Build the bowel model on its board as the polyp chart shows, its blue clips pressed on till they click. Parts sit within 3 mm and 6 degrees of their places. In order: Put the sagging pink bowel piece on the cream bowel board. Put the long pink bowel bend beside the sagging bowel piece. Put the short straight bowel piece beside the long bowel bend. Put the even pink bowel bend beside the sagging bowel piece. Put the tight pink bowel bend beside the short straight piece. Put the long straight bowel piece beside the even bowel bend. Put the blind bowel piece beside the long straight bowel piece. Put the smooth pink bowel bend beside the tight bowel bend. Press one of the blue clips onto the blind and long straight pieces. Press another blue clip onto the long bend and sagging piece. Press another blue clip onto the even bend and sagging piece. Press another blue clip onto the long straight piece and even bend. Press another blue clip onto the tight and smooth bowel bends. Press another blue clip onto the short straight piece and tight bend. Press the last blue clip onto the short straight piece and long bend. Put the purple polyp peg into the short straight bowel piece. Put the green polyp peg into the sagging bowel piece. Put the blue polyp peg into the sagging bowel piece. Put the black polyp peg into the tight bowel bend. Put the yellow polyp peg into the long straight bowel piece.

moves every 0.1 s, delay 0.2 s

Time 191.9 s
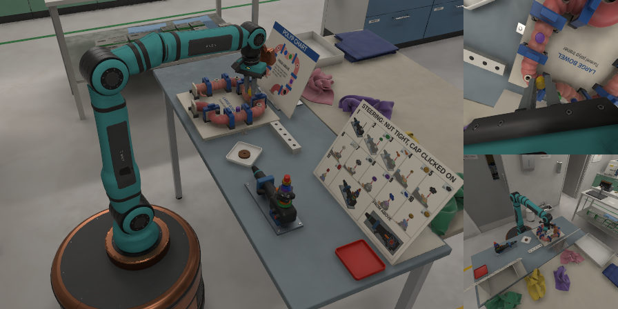C540 R518726614500600499413501549017

R458499556
R458499556
R458499556
R459499556
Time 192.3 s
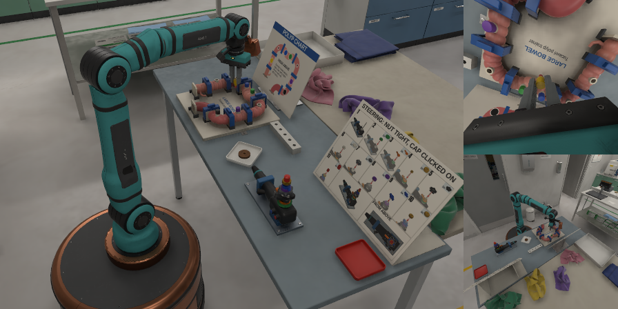C540 R503726633500600499413501549017

R462500553
R466502547
R476508533
R485513519
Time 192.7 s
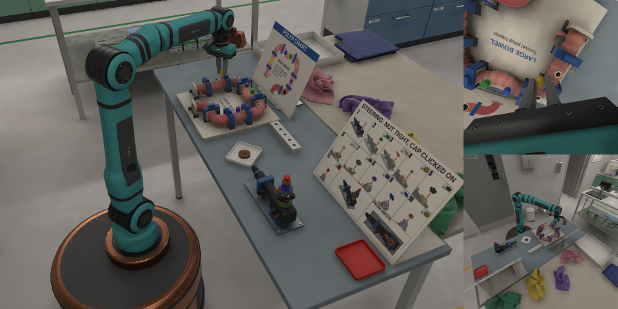C540 R490726652500600499413501549017

R494512507
R498506502
hold
hold
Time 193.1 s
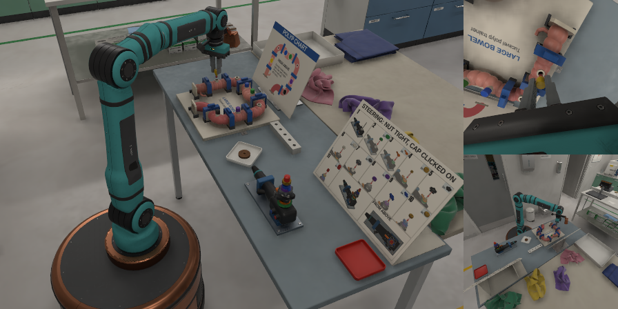C540 R485730659500600500413500549017

hold
hold
hold
R501499498
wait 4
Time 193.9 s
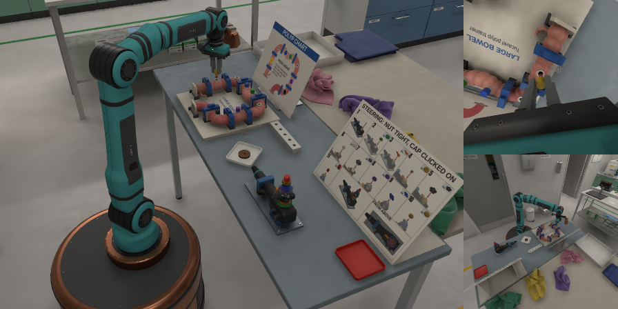C540 R485730659500600500413500549017

R499504498
R498509498501500500500
R498514498
R499515498
R500514499
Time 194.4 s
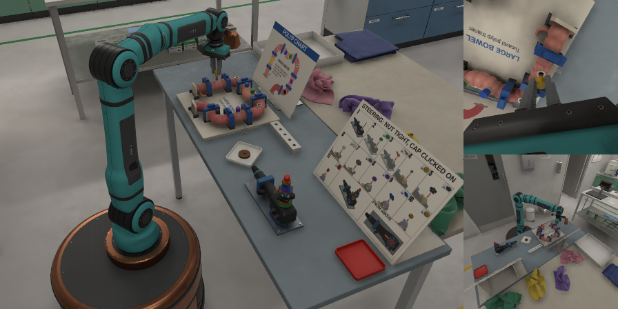C540 R485732658500600500413500549017

R500513499
hold
hold
hold
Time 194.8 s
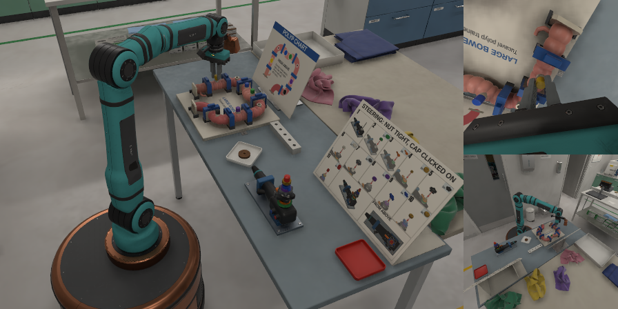C540 R485736658500600501413499549017

R500500499500500500511
hold
hold
hold
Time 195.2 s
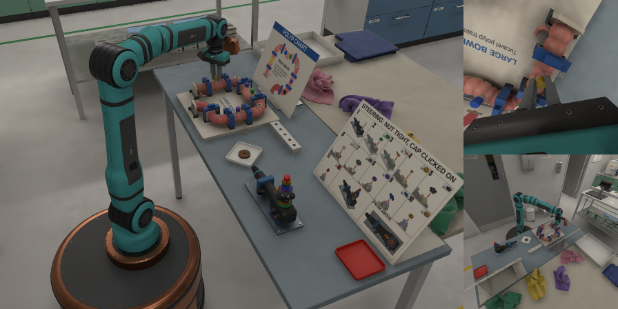C540 R485738658500600501413499549028

R499497499
R499488498
R498478496
R493467488
